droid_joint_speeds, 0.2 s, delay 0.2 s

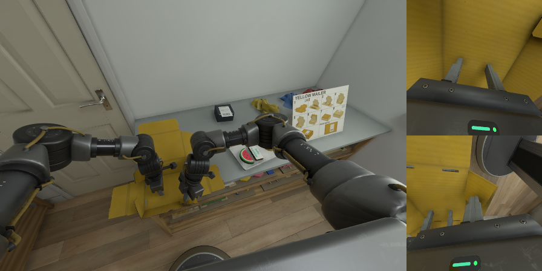R joints 71 11 -98 103 -65 -11 63, 376 11 874, -16 29 -94, -91 -41 3, 0. L joints 80 15 -115 95 -63 -12 84, 465 126 835, 0 0 -100, -100 -7 0, 52. Torso joints 817. Base. Head -11 46. Camera 127 -15 1514, 68 -13 -72, -19 -98 0

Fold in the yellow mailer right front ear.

[0.21, 0.19, 0.08, 0.00, -0.06, 0.26, -0.12, 1.00, 0.30, 0.23, 0.15, 0.36, -0.25, 0.30, 0.11, 0.40, 0.000, 0.000, 0.000, 0.00, 0.00, 0.00]
